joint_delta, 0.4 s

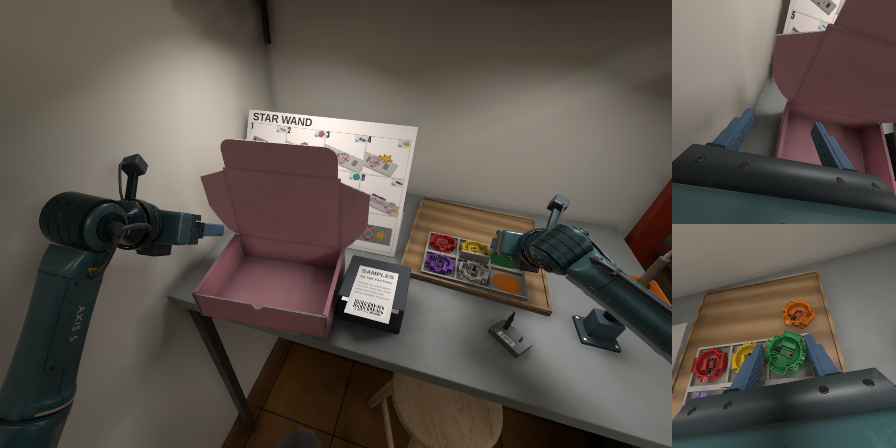R joints 19 53 -21 100 19 -61 -129, 563 -444 883, 72 -29 -63, -38 -93 0, 55. L joints 29 19 -10 113 -155 86 5, 571 201 984, 74 -21 -64, -28 -96 0, 80. Torso joints 387. Base. Head -6 38. Camera 115 -9 1327, 78 -8 -62, -11 -99 0

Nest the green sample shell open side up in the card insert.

R489492494476485530505490 B500500500
